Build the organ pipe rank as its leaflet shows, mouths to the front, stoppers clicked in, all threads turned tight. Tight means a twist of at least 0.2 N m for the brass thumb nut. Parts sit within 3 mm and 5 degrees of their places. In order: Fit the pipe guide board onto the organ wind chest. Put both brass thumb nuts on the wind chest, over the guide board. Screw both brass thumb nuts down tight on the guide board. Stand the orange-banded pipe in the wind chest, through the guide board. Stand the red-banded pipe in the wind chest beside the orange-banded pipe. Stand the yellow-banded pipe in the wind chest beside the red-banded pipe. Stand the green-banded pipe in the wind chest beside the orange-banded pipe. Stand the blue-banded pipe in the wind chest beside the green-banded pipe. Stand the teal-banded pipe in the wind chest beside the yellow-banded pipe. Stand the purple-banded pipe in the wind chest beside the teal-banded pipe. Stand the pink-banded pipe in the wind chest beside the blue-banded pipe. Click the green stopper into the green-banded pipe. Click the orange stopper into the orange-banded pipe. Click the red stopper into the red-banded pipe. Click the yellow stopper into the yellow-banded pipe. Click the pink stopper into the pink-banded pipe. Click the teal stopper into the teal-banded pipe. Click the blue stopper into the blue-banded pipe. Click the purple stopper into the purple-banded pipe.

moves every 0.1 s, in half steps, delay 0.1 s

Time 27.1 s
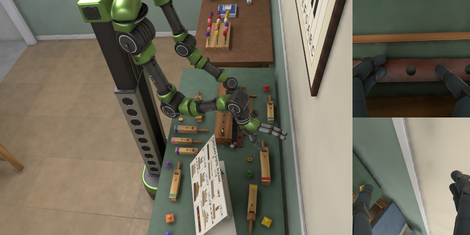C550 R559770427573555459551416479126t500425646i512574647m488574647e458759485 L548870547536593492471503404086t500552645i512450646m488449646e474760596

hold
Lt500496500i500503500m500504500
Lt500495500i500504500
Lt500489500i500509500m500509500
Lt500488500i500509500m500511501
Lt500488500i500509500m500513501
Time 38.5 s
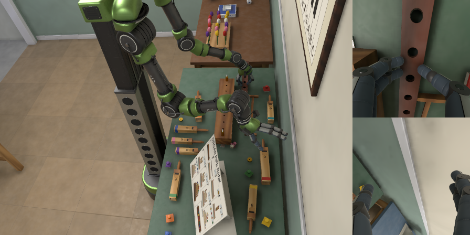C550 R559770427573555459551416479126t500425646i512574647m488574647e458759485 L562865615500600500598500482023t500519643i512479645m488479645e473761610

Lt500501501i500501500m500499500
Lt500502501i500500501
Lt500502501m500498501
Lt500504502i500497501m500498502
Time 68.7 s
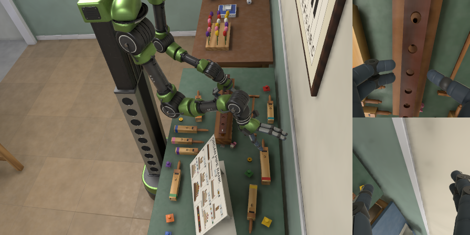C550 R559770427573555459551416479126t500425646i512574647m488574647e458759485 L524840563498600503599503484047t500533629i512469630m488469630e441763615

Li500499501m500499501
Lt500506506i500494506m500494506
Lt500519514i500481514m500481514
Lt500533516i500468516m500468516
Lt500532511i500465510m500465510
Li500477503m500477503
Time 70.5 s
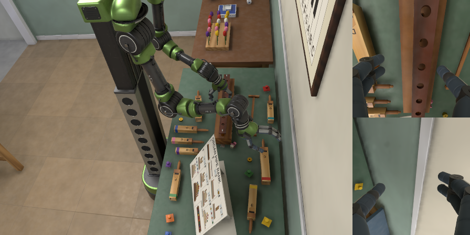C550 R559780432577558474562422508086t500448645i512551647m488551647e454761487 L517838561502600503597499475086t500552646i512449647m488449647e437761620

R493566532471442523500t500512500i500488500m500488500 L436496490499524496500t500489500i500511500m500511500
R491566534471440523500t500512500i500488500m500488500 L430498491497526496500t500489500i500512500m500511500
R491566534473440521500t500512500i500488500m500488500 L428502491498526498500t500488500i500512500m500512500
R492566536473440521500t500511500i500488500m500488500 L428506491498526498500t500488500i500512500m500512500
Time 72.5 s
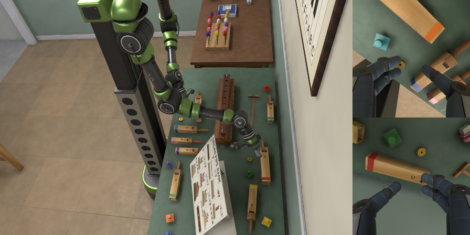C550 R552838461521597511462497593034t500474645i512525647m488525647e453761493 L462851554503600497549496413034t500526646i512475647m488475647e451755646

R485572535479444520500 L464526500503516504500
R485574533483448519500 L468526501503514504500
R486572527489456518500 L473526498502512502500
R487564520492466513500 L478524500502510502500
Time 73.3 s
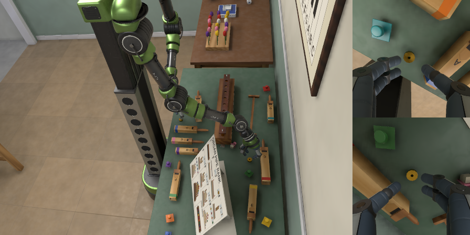C550 R548858470500600500423500563034t500474645i512525647m488525647e461759493 L453859554501600499535499407034t500526646i512475647m488475647e457757642

R498500500500500500500
hold
hold
R498498500
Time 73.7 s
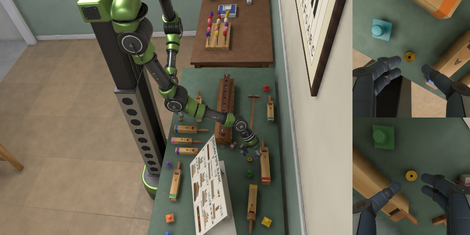C550 R548858470500600500423500563034t500474645i512525647m488525647e461759493 L452858554501600499535499407034t500526646i512475647m488475647e456757642

R498508500 L498510500
R498526500 L498528502
R498540500 L498542502
R500542500 L499546504
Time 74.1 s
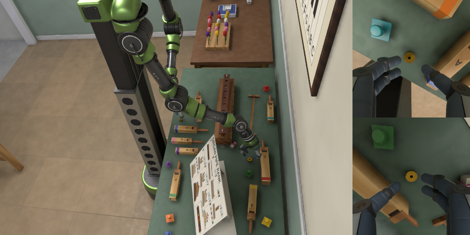C550 R548860470499600500423500563034t500474645i512525647m488525647e462759493 L452860554501600499536499407034t500526646i512475647m488475647e456757641

R500538500 L501540504
R500532500 L501532504502500500500
R498524500t500508500i500492500m500492500 L498524502t500491500i500508500m500508500
R496518501t500503499i500497499m500497499 L498518502t500496499i500503499m500503499
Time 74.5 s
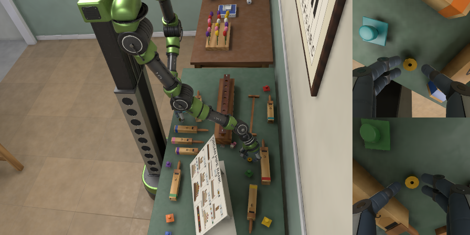C550 R548867470500600500423499563034t500474645i512525647m488525647e469757492 L453867554500600499536499407034t500526646i512475647m488475647e456758638

R498510500t500513496i500489497m500489497 L498512500t500486495i500511497m500511497
Rt500504500i500495500m500495500 L498506498t500495500i500505500m500505500
Rt500502501i500497501m500497501 Lt500498501i500503501m500503501
Rt500502500i500498500m500498500 Lt500497499i500503499m500503499
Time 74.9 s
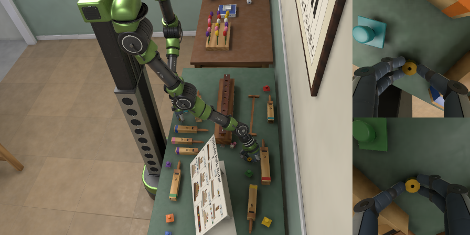C550 R548870470500600500423500564018t500483644i512517645m488517645e472755492 L453870554501600500536500407017t500517644i512482645m488483645e455759636

Rt500515493i500489495m500489495 Lt500484492i500512495m500512495
Rt500526486i500480491m500480491 Lt500473484i500520490m500521490
Rt500526485i500480490m500480490 L498500500i500520491
Rt500526486i500478490m500478490 Lt500475487i500522490m500523490
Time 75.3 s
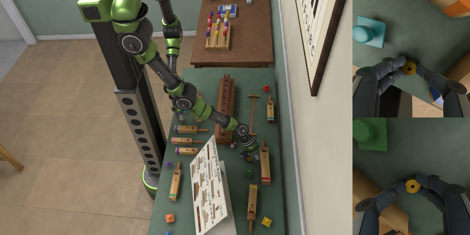C550 R548870470500600500423500563014t500485643i512516645m488516645e472755491 L453870554501600500535500407014t500514643i512483645m488484645e455759636

Rt500524487 Li500523490
Rt500524488m500477490 Lt500477488
hold
hold
hold
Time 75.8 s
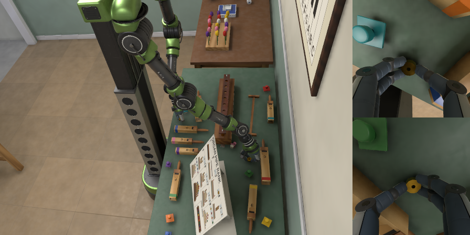C550 R548870470500600500423500563013t500486642i512516645m488516645e472755491 L453870554501600500535500406013t500514642i512483645m488484645e455759636

R500498498
hold
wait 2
R498498500
hold
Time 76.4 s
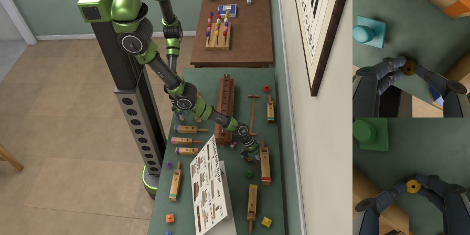C550 R548870469500600500423500563013t500486642i512516645m488516645e472755491 L453870554501600500535500407013t500514642i512483645m488484645e455759636

R498492500 L498494500
R498486500 L498486500
R498474500 L498476500
R496464503500498500500 L500468500498496502500
R497446517500492500500 L512464498495478507500
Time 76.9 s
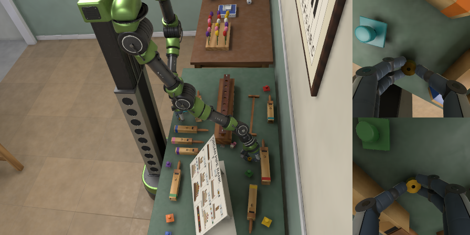C550 R548868469500600500423500563013t500486642i512516645m488516645e470756492 L453868554501600500535500406013t500514642i512483645m488484645e456758637

R495428533500484502500 L524464498490456514500t500477489m500524489
R495410547500478502500 L534466497485440519500
R495400556503474504500 L538468498483432519500
R495394559503474504500 L540470498483430519500
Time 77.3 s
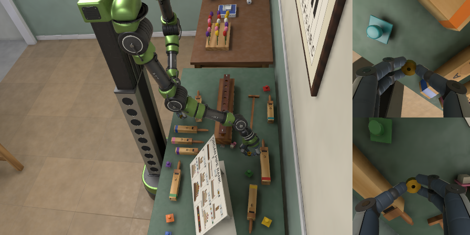C550 R548857473499600500418499558013t500486642i512516645m488516645e459760494 L456862554494600495553499415013t500514643i512484645m488484645e453757642

R498394561503474504500t500523489i500477490m500477489 L540470496483430519500
R497404555503476504500 L542472497483430519500
R496414549503478504500 L542474497483432519500
R496430539502482502500 L542474497483432519500
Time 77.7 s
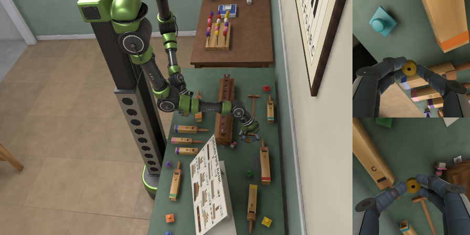C550 R548838484497600501410497544013t500485643i512515645m488515645e449762497 L463857553487597479585500448013t500514643i512484645m488485645e445755645

R497442531502484502500 L542476497483432519500
R497464519 L542476499481430519500
L542478499481430519500
L543480501479430520500
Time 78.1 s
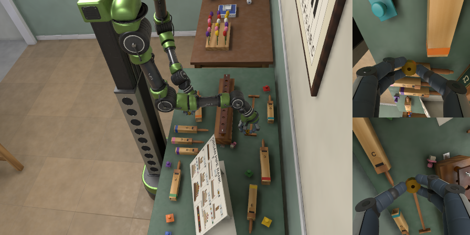C550 R547829489496600501407496536013t500485643i512515645m488515645e447763498 L470853552487593465598507480013t500514643i512484645m488485645e441755645

L545480501479432518500
L545482503479432518500
R498498500 L543482505479432518500
L544484507479432518500
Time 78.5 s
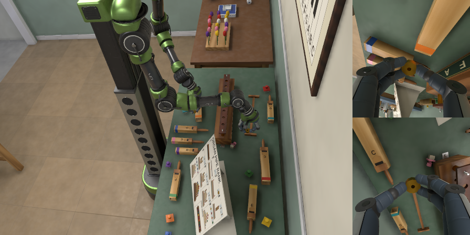C550 R547829490496600502407496536013t500485643i512515645m488515645e447763498 L479849552495585448595520523013t500514643i512484645m488485645e434754644

L544484507477432518500
L544484509477432518500
L542484509474434516500
L540484512474434516500
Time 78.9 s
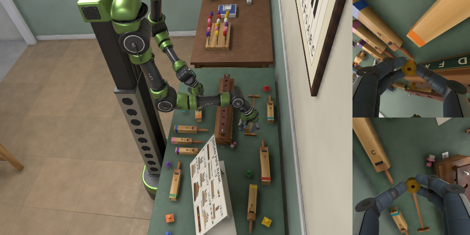C550 R547829490496600502407496536013t500485643i512515645m488515645e447763498 L487847553509577437576535554013t500514643i512484645m488485645e430754642

L540486512472434515500
L541484514472434517500
L539484516472434515500
L537482518470434515500
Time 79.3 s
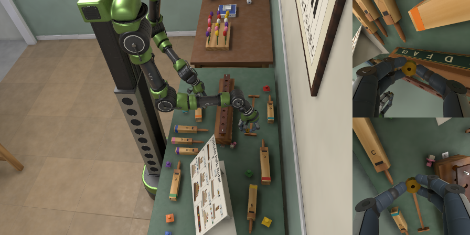C550 R547829490496600502407496536013t500485643i512515645m488515645e447763498 L495844555528569433547551572013t500514643i512484645m488485645e427754641

L537484518468434515500
L538484520468434515500
L536482521468436513500
L536482523468436513500
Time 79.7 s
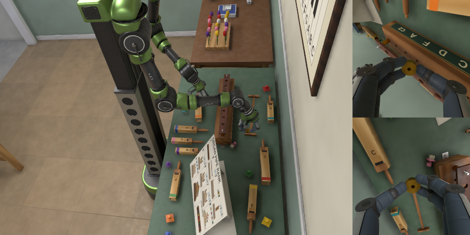C550 R547829490496600502407496536013t500485643i512515645m488515645e447763498 L501841558545561435518566573013t500514643i512484645m488485645e425754639

L534482523468436513500
L534484523466434514500
L534484523466436514500
L534484525465436512500
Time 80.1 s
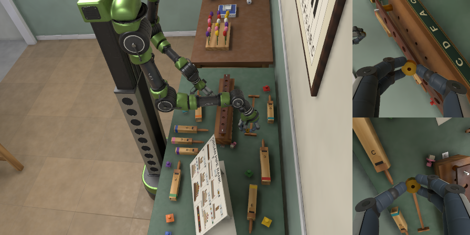C550 R547829490496600502407496536013t500485643i512515645m488515645e447763498 L508838562564553445486579560013t500515643i512484645m488485645e423754638

L536484525465436512500
L536484525465436512500
L536484525465436512500
L536484525465436512500
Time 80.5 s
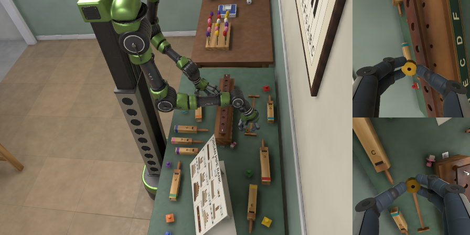C550 R547829490496600502407496536013t500485643i512515645m488515645e447763498 L514836566578549461462587533013t500515643i512484645m488485645e422754635

L536486525465436512500
L536488525465436512500
L536488525465436512500
L536488525465436510500
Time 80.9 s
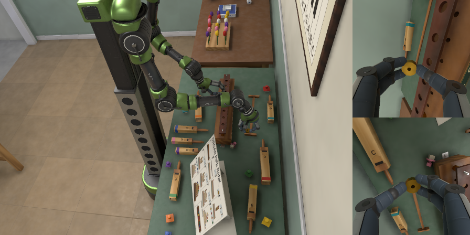C550 R547829490496600502407496536013t500485643i512515645m488515645e447763498 L522833572586549486449586493013t500515643i512484645m488485645e422756631

L536490523465436510500
L536492525465434512500
L538492522465436512500t500477489m500523488
L538492524465436512500
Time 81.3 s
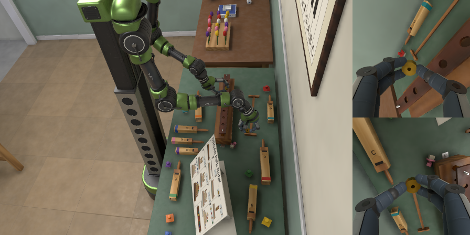C550 R547829490496600502407496536013t500485643i512515645m488515645e447763498 L528832576584554508454578457013t500515643i512484645m488485645e425758626

L538494524465436510500
Rt500523490i500477489m500477489 L538494524467434509500
L541494526467434509500
L541494526467434511500
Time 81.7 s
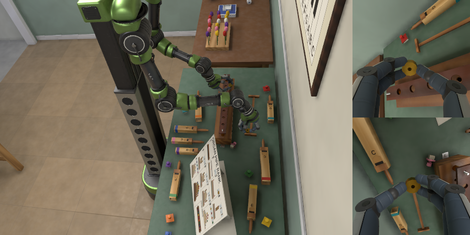C550 R547829490496600502407496536013t500485643i512515645m488515645e447763498 L535831581573563526471564428013t500515643i512485645m488485645e429760620

Rt500524488i500478489 L541494526465436512500
L541496526465436512500
L541496526465436510500
L541494526467436509500
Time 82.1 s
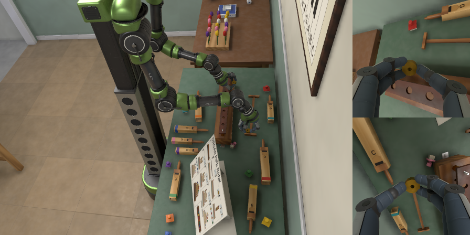C550 R547829490496600502407496536013t500484644i512514645m488514645e447763498 L541831585559572537495548413013t500515643i512485645m488485645e433761616

L541494528467436509500
L541494528465436512500
L541494528465434512500
L541494528465434512500
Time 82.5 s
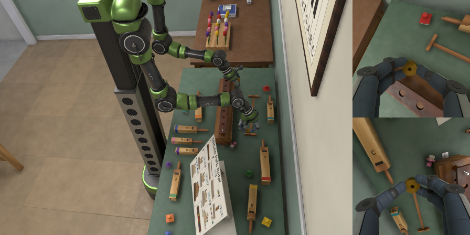C550 R547829490496600502407496536013t500484644i512514645m488514645e447763498 L549831590536585539531529409013t500515643i512485645m488485645e443763610

L539492528465436510500
L539494530465436510500
L537492531465436510500
L539494530465436510500
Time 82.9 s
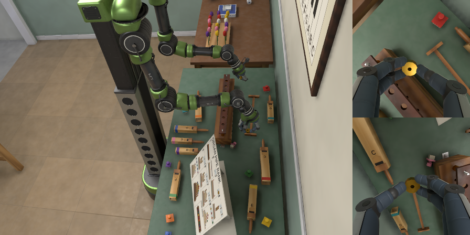C550 R547829490496600502407496536013t500484644i512514645m488514645e447763498 L554830594519593532558516420013t500515643i512485645m488485645e449763607

L537492531467436509500
L535494529469442509500
L531494527471446509500
L526496524473452508500
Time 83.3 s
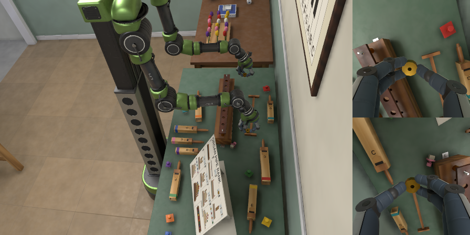C550 R547829490496600502407496536013t500484644i512514645m488514645e447763498 L561830599504598517583506445013t500515643i512485645m488485645e458763607

L524494521477458508500
L514496514485472504500
hold
hold
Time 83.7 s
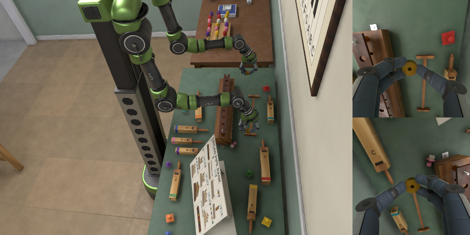C550 R547829490496600502407496536013t500484644i512514645m488514645e447763498 L565829602497600503594504467013t500515643i512485645m488485645e464763607

hold
B499500500
B492503500
B478508499
